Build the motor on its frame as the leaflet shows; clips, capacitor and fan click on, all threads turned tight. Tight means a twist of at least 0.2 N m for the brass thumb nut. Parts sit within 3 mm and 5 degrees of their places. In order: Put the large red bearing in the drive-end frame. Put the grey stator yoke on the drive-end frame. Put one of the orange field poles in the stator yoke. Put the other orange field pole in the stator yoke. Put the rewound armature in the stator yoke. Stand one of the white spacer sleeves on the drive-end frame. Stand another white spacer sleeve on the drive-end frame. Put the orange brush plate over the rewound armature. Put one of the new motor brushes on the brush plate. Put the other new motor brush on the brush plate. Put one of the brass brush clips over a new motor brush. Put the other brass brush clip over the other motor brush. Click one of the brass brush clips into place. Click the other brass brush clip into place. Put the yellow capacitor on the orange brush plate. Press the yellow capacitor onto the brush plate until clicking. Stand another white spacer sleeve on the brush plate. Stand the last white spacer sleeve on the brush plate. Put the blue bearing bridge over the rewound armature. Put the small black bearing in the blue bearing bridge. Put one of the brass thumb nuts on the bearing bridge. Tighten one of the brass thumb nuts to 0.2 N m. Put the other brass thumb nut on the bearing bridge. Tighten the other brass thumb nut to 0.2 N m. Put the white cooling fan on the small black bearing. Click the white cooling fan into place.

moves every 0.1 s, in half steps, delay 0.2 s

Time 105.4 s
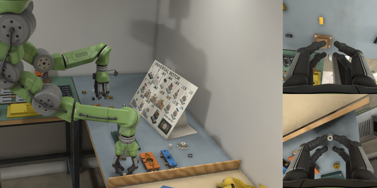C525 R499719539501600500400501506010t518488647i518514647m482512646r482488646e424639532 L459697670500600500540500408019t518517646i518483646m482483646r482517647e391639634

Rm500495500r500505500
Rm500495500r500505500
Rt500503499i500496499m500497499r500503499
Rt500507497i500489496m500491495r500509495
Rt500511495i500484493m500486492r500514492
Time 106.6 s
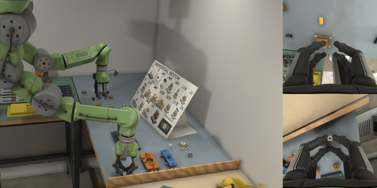C525 R499719539501600500400501506008t518489646i518513646m482506645r482495645e424639532 L459697670500600500540500408019t518517646i518483646m482483646r482517647e391639634

R493432512
R488420526
R481416543499498502500
R475420561
R470426575502496501500
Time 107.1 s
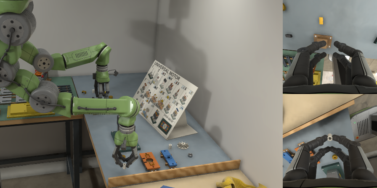C525 R497702544501600500400501506008t518489646i518513646m482506645r482495645e420635532 L459697670500600500540500408019t518517646i518483646m482483646r482517647e391639634

R468434581502496501500
R467440582
R465440584499496502500
R464440585
R467442585502496501500
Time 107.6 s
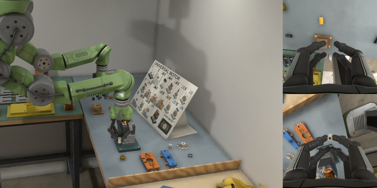C525 R489685565501600499400501503008t518489646i518513646m482506645r482495645e417630536 L459697670500600500540500408019t518517646i518483646m482483646r482517647e391639634

R472446589502496501500
R480450592502496501500
R490458597502496501500
R501466600502496501500
R515476601502496501500
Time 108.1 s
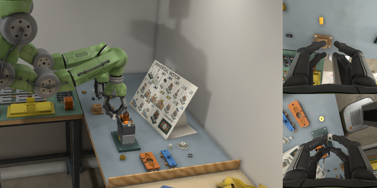C525 R483673586501600499400501500008t518489646i518513646m482506645r482495645e422624544 L459697670500600500540500408019t518517646i518483646m482483646r482517647e391639634

R525486598502496501500
R529492589501496498500
R529496576501496498500
R522498554
R517500535
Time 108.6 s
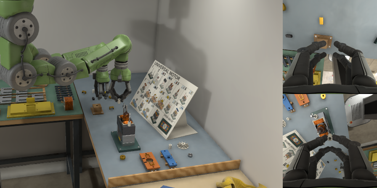C525 R488668612500600499400500496008t518489646i518513646m482506645r482495645e434619561 L459697670500600500540500408019t518517646i518483646m482483646r482517647e391639634

R508500516
hold
hold
hold
hold
